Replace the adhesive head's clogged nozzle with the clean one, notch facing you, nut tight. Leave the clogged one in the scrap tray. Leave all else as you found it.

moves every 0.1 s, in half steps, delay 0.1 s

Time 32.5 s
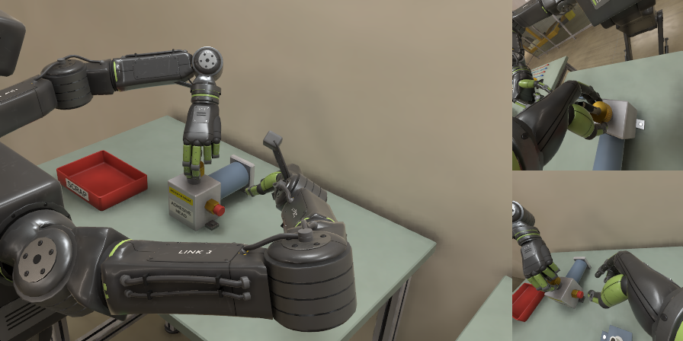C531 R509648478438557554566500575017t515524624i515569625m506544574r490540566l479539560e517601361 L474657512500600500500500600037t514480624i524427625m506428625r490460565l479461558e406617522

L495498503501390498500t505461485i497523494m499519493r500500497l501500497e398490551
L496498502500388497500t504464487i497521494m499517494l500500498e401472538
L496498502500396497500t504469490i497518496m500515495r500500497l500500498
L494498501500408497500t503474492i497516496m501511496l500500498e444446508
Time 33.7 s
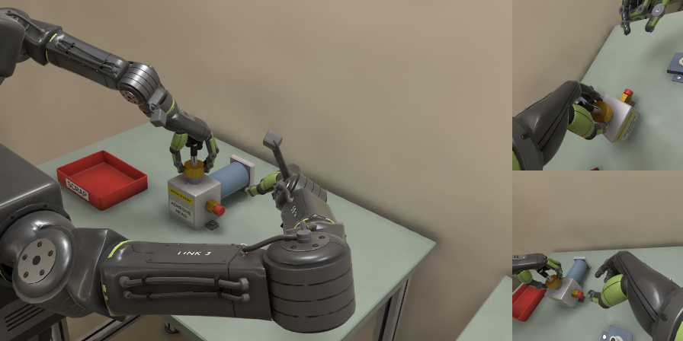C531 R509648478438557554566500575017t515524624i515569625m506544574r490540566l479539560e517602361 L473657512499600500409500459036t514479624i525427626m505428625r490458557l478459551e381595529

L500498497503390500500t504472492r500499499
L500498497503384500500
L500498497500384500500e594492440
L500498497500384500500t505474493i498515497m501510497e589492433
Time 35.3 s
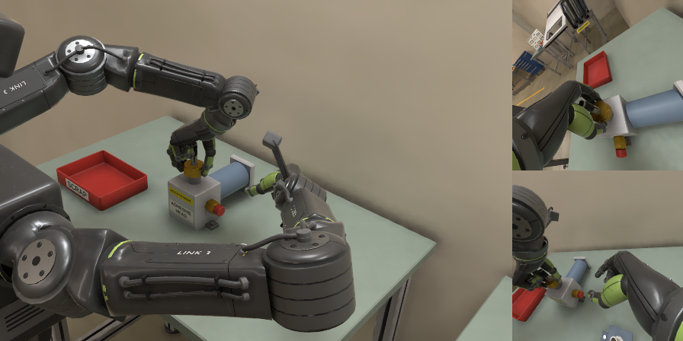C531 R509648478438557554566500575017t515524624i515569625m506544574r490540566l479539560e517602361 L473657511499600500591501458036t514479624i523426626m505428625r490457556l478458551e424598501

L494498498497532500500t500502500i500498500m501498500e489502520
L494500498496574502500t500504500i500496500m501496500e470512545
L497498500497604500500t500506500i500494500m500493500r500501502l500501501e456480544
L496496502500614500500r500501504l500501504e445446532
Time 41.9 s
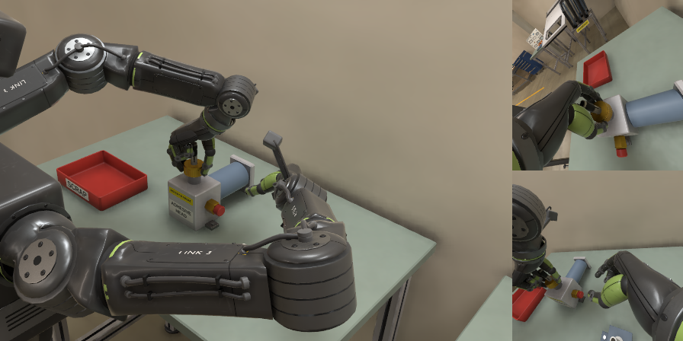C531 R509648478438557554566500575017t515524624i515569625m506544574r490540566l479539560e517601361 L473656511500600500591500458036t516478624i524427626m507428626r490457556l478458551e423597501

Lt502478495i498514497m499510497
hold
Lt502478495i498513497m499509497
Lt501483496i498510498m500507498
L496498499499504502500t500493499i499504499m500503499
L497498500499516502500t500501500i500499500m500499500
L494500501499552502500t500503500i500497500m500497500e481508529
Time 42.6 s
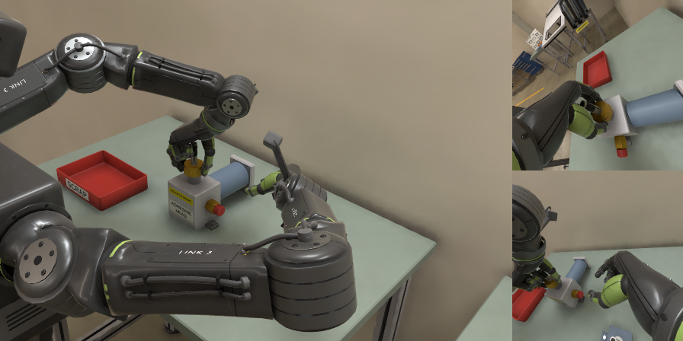C531 R509649478438557554566500575017t515524624i515569625m506544574r490540566l479539560e517601361 L473656511500600500590500457037t516479624i524426626m506429626r490457556l478458551e423597501

L496498502500590500500t499505500i500496500m500495500e460506552
L496496505500610500500t499507500i500494500m500492500r500501502l500501501e448464540
L496496505500614500500t499504500i500496500m500495500r500502506l500502505e438442532
L495498503499616502500i500499500r500501504l500501504
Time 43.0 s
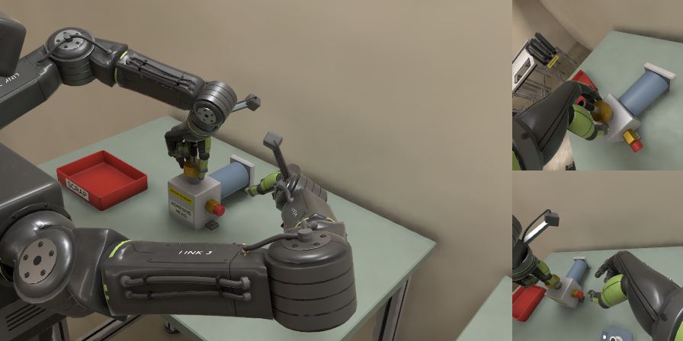C531 R509648478438557554566500575017t515524624i515569625m506544574r490540566l479539560e517601361 L473656511500600500551500414048t516485625i524421626m506423626r490457556l478459551e415594509

L496498502499616502500l501501506
L496496502500614500500t500499500r500502504
L497498503500614500500l501501504
L499500502497612500500l500500502
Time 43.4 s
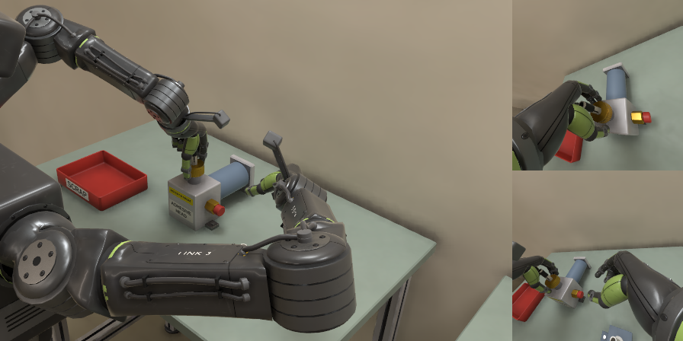C531 R509648478438557554566500575017t515524624i515569625m506544574r490540566l479539560e517602361 L473656512499600500467500406051t515486625i524420626m506420626r490459562l479461558e398590520

L499500502497608500500r500500502e421532546
L497498503498598499500
L497498503498586499500r500499501
L499498502497580500500
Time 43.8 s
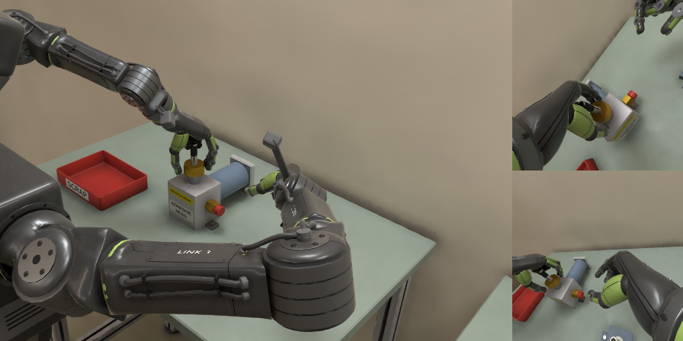C531 R509648478438557554566500575017t515524624i515569625m506544574r490540566l479539560e517602361 L473656512499600501409500459050t515486625i524420626m506420626r490461565l479461560e381596529

L499498502499578502500
L499500502500576500500e497536510
L500500500498578499500
L500498500498582499500
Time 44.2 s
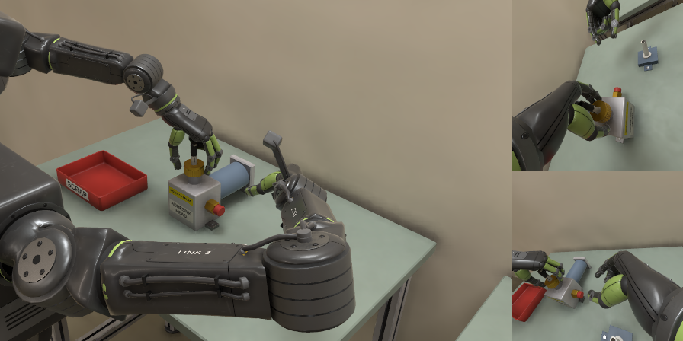C531 R509649478438557554566500575017t515524624i515569625m506544574r490540566l479539560e517602361 L473656512499600501401499517050t515486625i524420626m506420626r490460566l479461560e377604533

L500500500500586500500e545546496
L498500499500592500500
L500498497499604502500
L498498499500612500500e605518457
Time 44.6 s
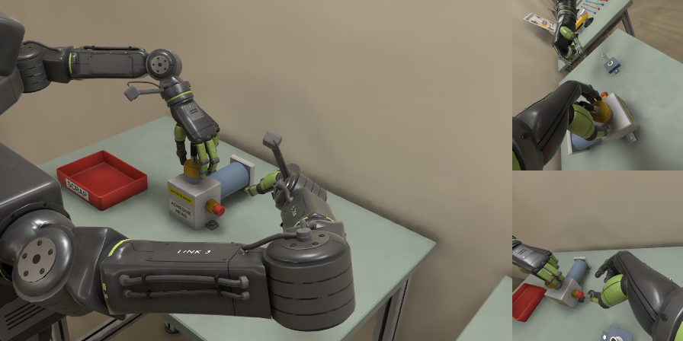C531 R509648479438557554566500575017t515524624i515569625m506544574r490540566l479539560e517601361 L473656512500600501431500573050t515486625i524420626m506420626r490460566l479461560e386614532

L498498496500616500500
L495498496502598501500
L495498496502554501500
hold
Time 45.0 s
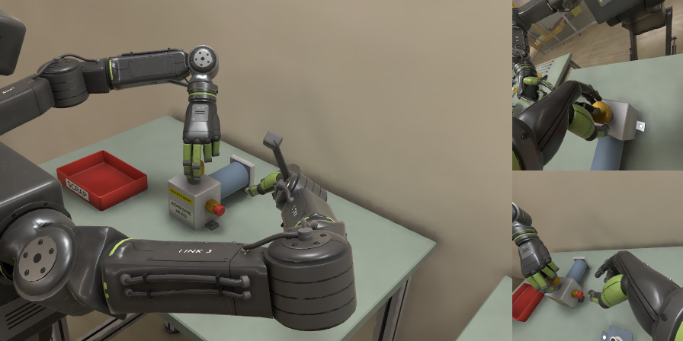C531 R509649478438557554566500575017t515524624i515569625m506544574r490540566l479539560e517601361 L473656512501600499504501600050t515486625i524420626m506420626r490460566l479461560e407617522

L495498503
hold
Lt500495500i500510500m500506500
Li500511500
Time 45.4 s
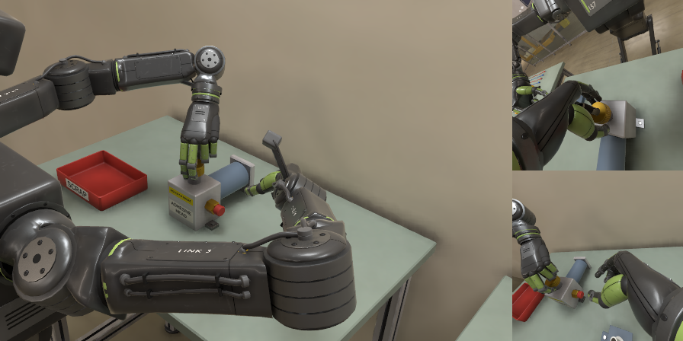C531 R509648479438557554566500575017t515524624i515569625m506544574r490540566l479539560e517601361 L473656512501600499512500599050t515486625i524420626m506420626r490460566l479461560e409616520

L498498499502498501500t500495500i500507500m500506500
L497498500500496500500t500496500i499501500m500506500
L496498502500492500500t500488498i498509498m500506498l500500499
L496498502500486500500t502472492i498517495m500512495r500500497l500500497e488494508
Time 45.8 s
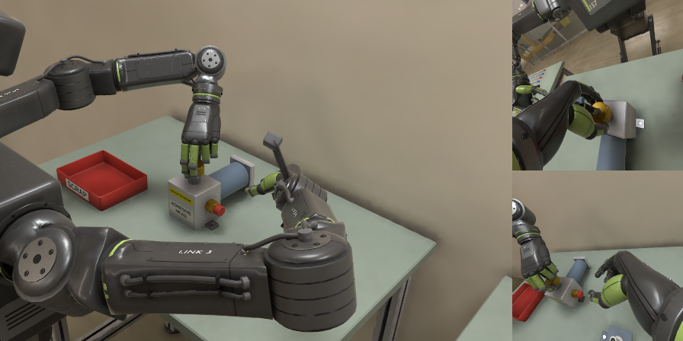C531 R509648478438557554566500575017t515524624i515569625m506544574r490540566l479539560e517601361 L473656512500600500510500599040t515482625i524427626m506427626r490460566l479461560e409616520

L499498502501464498500t503471492i498519495m500514495l501500497
L499498502501424498500t504469490i497520494m499516494r500500497
L497498503501396498500t504468489i497521494r500500497l501499498e399494554
L496498505500386497500t503469490i497520495m499515495l500500498
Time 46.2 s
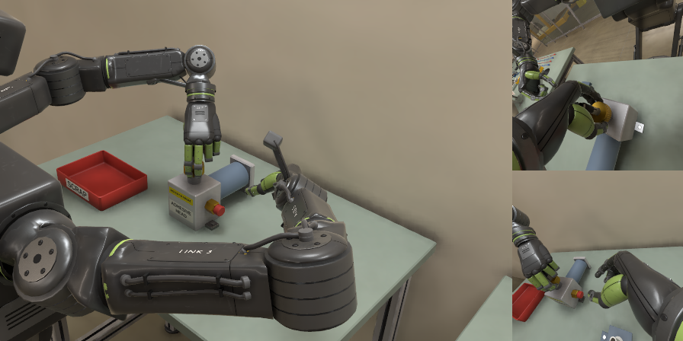C531 R509648478438557554566500575017t515524624i515569625m506544574r490540566l479539560e517601361 L473656512500600501480499598036t515479624i525428626m506428625r491460563l479461557e400616526

L496498505500390497500t503473492i497519495m500514496r499500497l500500498e406466532
L495498503500402497500t502475493i497517496m500513496r499500497l500500498
L495498503501412498500t502478494i497516496m500511496l500499498e451442503
L495498503501418498500t502482496i497514497m500510497r500499498l500499498
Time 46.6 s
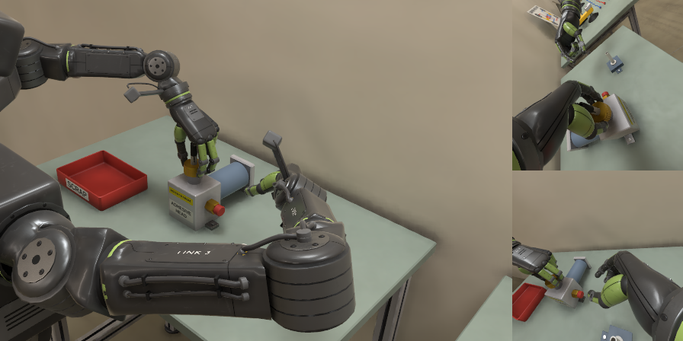C531 R509648478438557554566500575017t515524624i515569625m506544574r490540566l479539560e517602361 L473656512500600501416499554036t515479624i525428626m506428625r490460559l479460554e381610533

L495498503501420498500t502483496m500509497r500499498l500499498
L493498505501422498500t501484496i498513497
L492498504501422498500t501483496i498514497r500499499l500499499
L492498504500416500500t501480495i498516496m500510497r500498499e527466480
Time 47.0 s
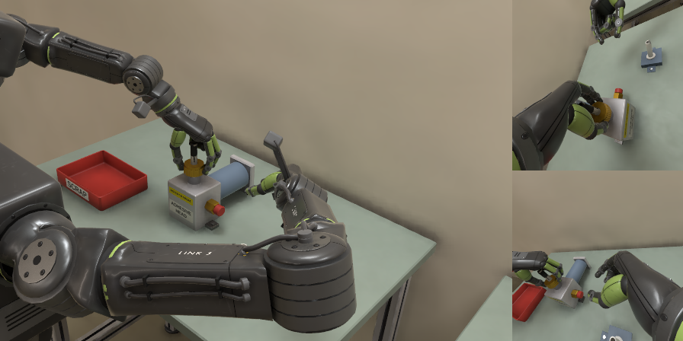C531 R509648478438557554566500575017t515524624i515569625m506544574r490540566l479539560e517602361 L473656512500600500400500498037t516479624i524427626m506428625r490459557l478459552e377597530

L493498502500412500500t501476493i497518495m500512496
L493498499503404500500t501474493i497519495m500513496
L493498499503392500500e579466451
L493498499502384501500
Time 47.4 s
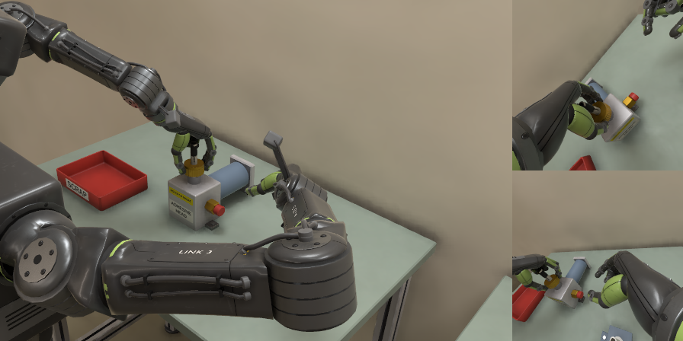C531 R509649478438557554566500575017t515524624i515569625m506544574r490540566l479539560e517601361 L473656512500600499422500437036t516479624i525427626m506428625r490457556l478458551e385590525

L493498499502380501500t500474493e596486437
L494498498503382500500
L494496498503382500500t499476494i497517496m500511497
L495494496502408501500t499477494m501510497e562516453
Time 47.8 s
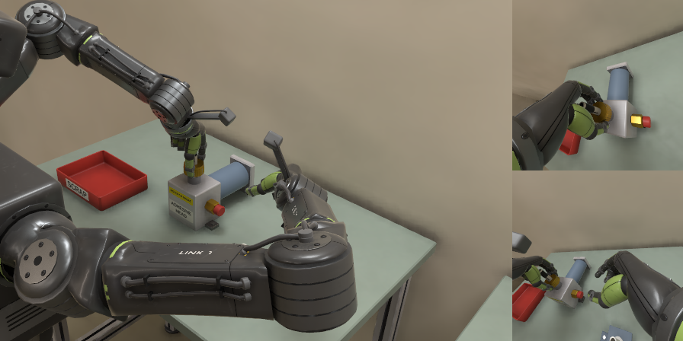C531 R509648478438557554566500575017t515524624i515569625m506544574r490540566l479539560e517601361 L473656512500600499499499400036t517480624i525428626m506429625r490457556l478458551e405586513

L495490496502458501500t499478494i498516496m501509497
L494488498500490500500t499479495i498515497
Lt499480495m500509497
Lm500508497
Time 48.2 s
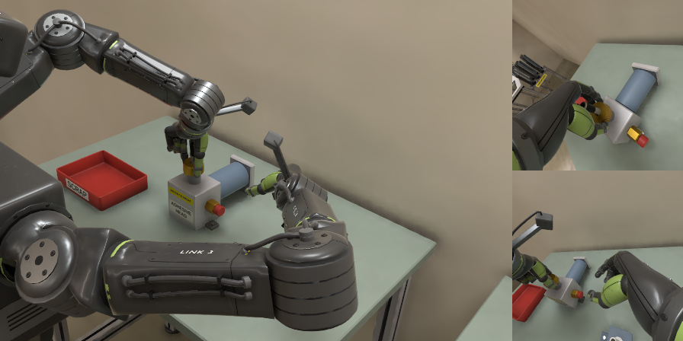C531 R509649479438557554566500575017t515524624i515569625m506544574r490540566l479539560e517601361 L473655511500600500540500408037t516480624i525428626m507429625r490457556l478458551e413588508

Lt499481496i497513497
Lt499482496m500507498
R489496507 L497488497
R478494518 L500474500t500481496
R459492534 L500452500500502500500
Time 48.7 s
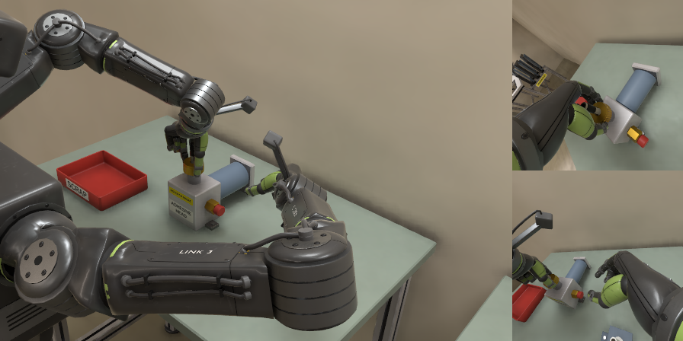C531 R508648479438557554566500575017t515524624i515569625m506544574r490540566l479539560e517601362 L473655511500600500540500409037t515480624i525428626m507428626r490457556l478458551e413588507

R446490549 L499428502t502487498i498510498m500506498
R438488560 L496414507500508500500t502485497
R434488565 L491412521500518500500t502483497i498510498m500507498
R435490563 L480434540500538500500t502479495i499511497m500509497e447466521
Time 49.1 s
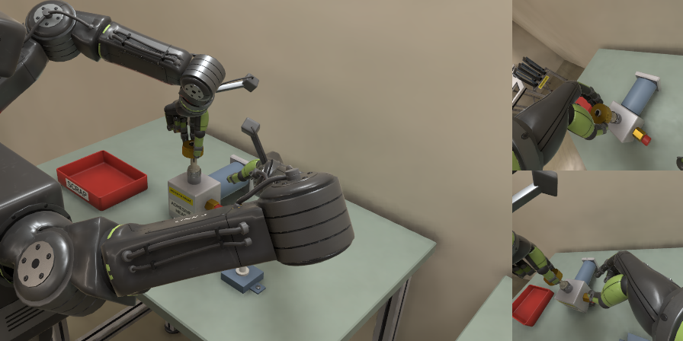C531 R498647489438557554565500576017t515524624i515569625m506544574r490540566l479539560e515588376 L473641512499600500538500407037t514481624i524430626m507428626r490457556l478458551e410583506

R438490560e470454587 L469470563500560500500t502478495m499510497e417480551
R446490549e482480563 L463494576500574500500e397500571
R461492535500498500500e499504536 L461500579500580500500t503478495e388516573
R479494519e507514514 L462502578500580500500e386530566
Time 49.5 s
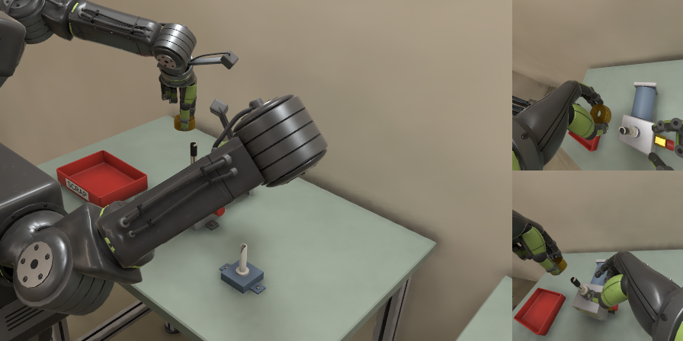C531 R485645501438557554566500575017t515524624i515569625m506544574r490540566l479539560e509577395 L467633524499600500498500400037t514481624i524431626m506428626r490457556l478458551e393578515

R491494505e505510504 L462506578500580500500e388546561
Re502504501 L462514578499580502500e394556553
L462522578499580502500e407562540
L465526577500578500500e425566531
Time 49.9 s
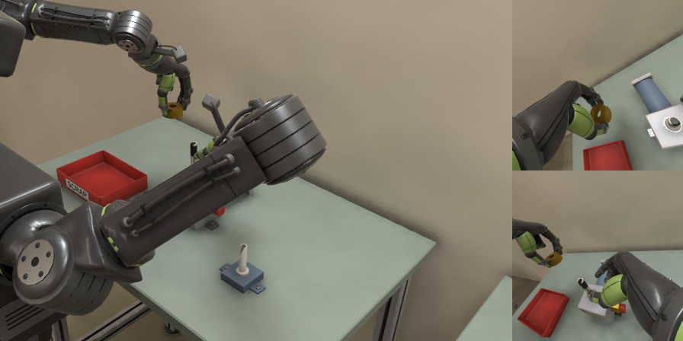C531 R482644504438557553565500576017t515524624i515569625m506544574r490540566l479539560e510579396 L459635541499600500441499419036t515481624i524431626m506428626r490457556l478458551e369587528

L466528573500574500500e444564524
L468530570500570500500e465558518
L470530568500568500500e487558515
L472528562500564500500e504564514
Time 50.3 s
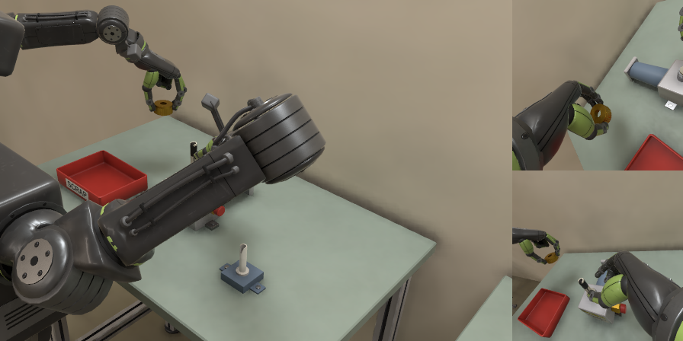C531 R482644504438557553565500576017t515524624i515569625m506544574r490540566l479539560e510579396 L451642557499600500407499462036t515481624i524431626m506428626r490457556l478458551e356601533

L477522546498550499500
L486514527500534500500
R500498497 L492502509501518498500
hold
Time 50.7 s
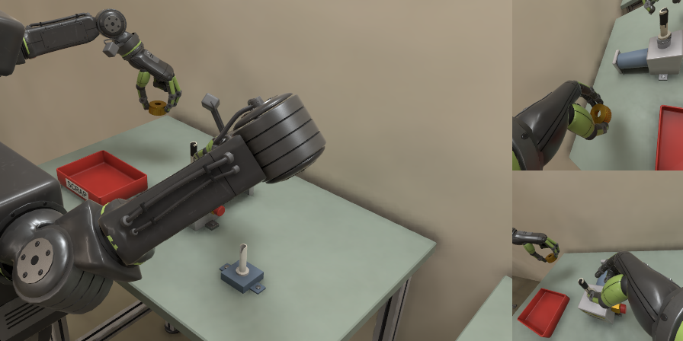C531 R482644504438557553565500576017t515524624i515569625m506544574r490540566l479539560e510579396 L445647569500600500400500499036t515481624i524431626m506428626r490457556l478458551e358611535

L500496497
hold
hold
hold
R501498496 L503496497
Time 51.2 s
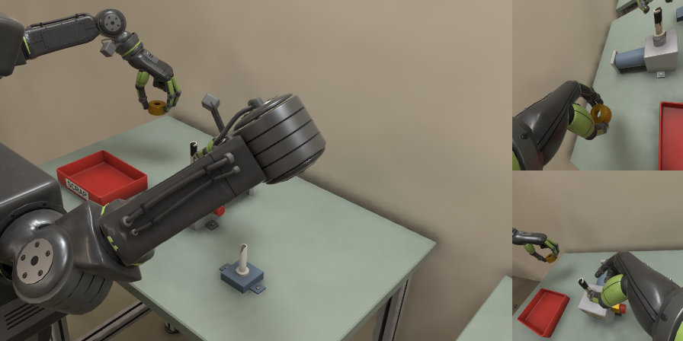C531 R482644504438557553565500576017t515524624i515569625m506544574r490540566l479539560e510579396 L445647569501600500400501502036t515481624i524431626m506428626r490457556l478458551e358611535

R503498497 L503496497502500501500
hold
hold
R496498499
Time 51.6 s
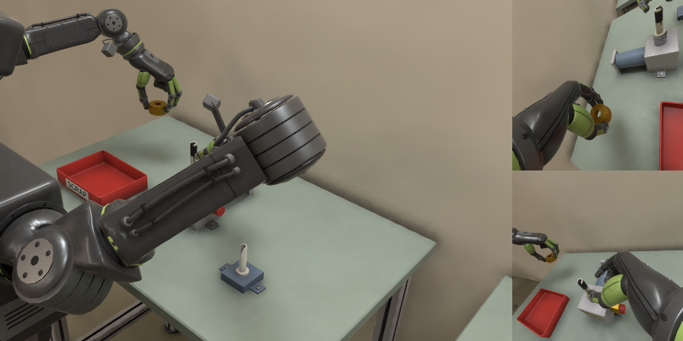C531 R483644504438557553565500576017t515524624i515569625m506544574r490540566l479539560e510579396 L446648569500600501400500502036t515481624i524431626m506428626r490457556l478458551e359611535

R484504507e508516512
R474510515e514528517
R482508509
R493502502
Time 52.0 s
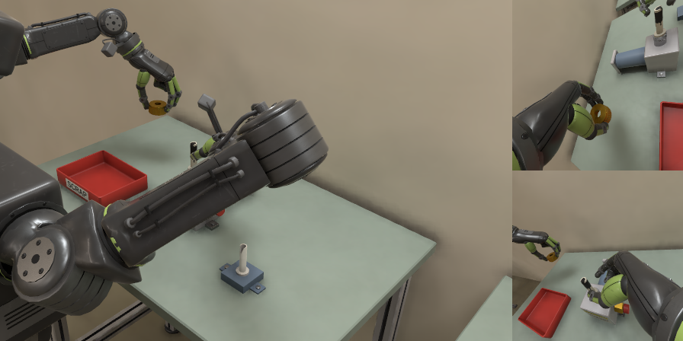C531 R480646506438557553565500576017t515524624i515569625m506544574r490540566l479539560e511582398 L446647569500600501400500502036t515481624i524431626m506428626r490457556l478458551e359611535

R497498497503500500500
hold
hold
hold
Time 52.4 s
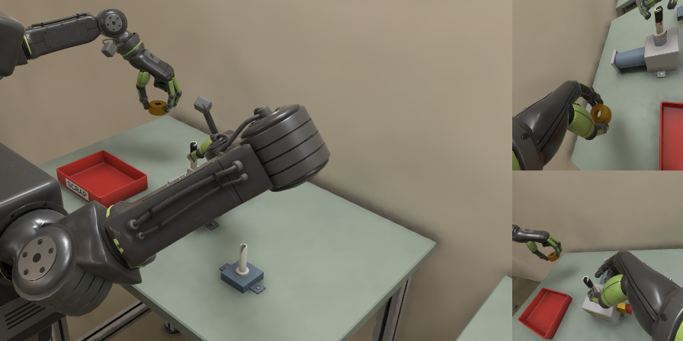C531 R479646507438557554565499576017t515524624i515569625m506544574r490540566l479539560e512583399 L446647569500600501400500502036t515481624i524431626m506428626r490457556l478458551e359611535

R498500499t500506500i500496500
hold
Rt500506500i500496500
Rt500505500i500496500
Rt500504500i500496500
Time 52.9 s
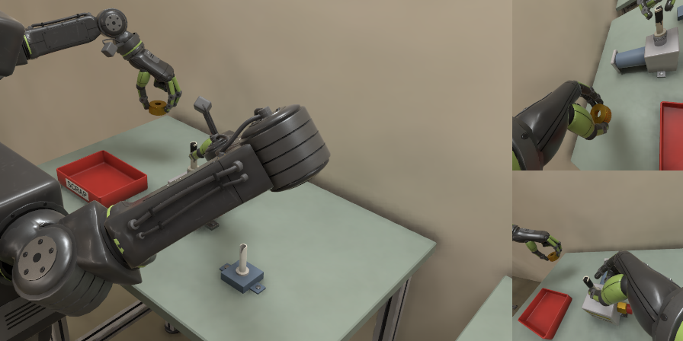C531 R479647507438557554565499576009t515530624i515566625m506543574r490540566l479539560e512583399 L446648569500600501400500502036t515481624i524431626m506428626r490457556l478458551e359611535

Rt500504500i500496500
Rt500504500i500495500
Rt500505500i500495500
Rt500505500i501495500
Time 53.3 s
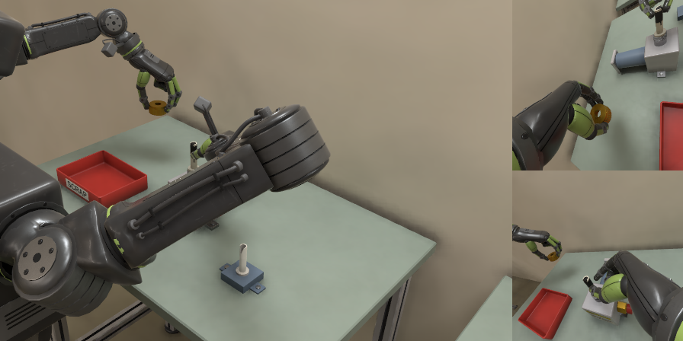C531 R479647507438557554565499576002t515535625i516561625m506543574r490540566l479539560e512583399 L446648569500600501400500502036t515481624i524431626m506428626r490457556l478458551e359611535

Rt500505500i501495500
Rt500505500i501495500
Ri501495500
Rt500504499i500497499
